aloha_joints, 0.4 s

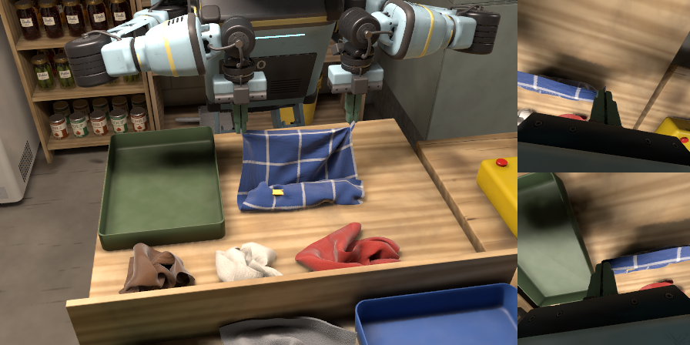R joints 129 33 -82 119 98 -98 87, 423 -109 154, 9 -1 -100, 0 100 -2, 2. L joints 128 40 -80 121 99 -99 82, 423 147 155, 8 0 -100, 0 100 0, 2. Torso joints 368. Base. Camera 1441 -201 832, -78 10 -62, 14 99 -1
[2.239, 0.696, -1.397, 2.115, 1.733, -1.728, 1.433, 0.02, 2.256, 0.574, -1.424, 2.077, 1.715, -1.718, 1.514, 0.02, 0.368, 0.000, 0.000, 0.000]

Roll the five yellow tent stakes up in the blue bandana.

[2.241, 0.642, -1.391, 1.919, 1.747, -1.770, 1.300, 0.00, 2.257, 0.536, -1.415, 1.890, 1.732, -1.757, 1.372, 0.00, 0.368, 0.000, 0.000, 0.000]
